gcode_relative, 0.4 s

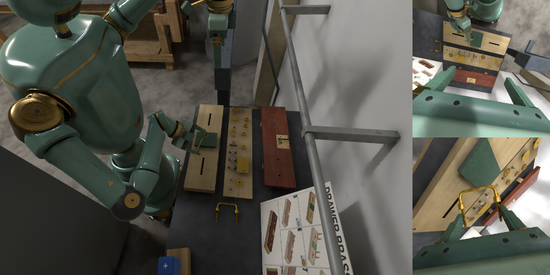R 446 -63 128, 67 11 -74, 37 81 46, 81. L 510 60 465, 0 0 -100, 0 100 0, 110. Base. Camera 562 -503 811, -12 56 -82, 99 13 -6

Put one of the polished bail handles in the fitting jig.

T1 G91 G1 X0.9 Y96.0 Z9.9 A-21.2 B-13.6 C13.2 S70.0
T2 G91 G1 X0.0 Y0.3 Z0.0
